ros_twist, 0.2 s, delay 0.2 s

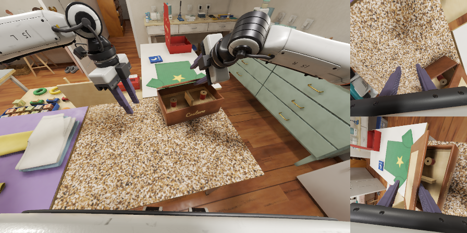R 591 -75 219, 66 24 -71, -67 -24 -70, 56. L 465 172 161, -2 -14 -99, 99 -16 0, 46. Base. Head 1 50. Camera 147 1 479, 64 1 -77, 2 -100 0

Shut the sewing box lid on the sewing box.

right_twist: {linear: {x: -0.066, y: -0.026, z: -0.118}, angular: {x: 0.06, y: -0.15, z: 0.01}}
right_gripper: {position: 0.056}
left_twist: {linear: {x: 0.000, y: 0.000, z: 0.000}, angular: {x: 0.00, y: 0.00, z: 0.00}}
left_gripper: {position: 0.046}
cmd_vel: {linear: {x: 0.000, y: 0.000}, angular: {z: 0.00}}
head: {pan: 0.00, tilt: 0.00}
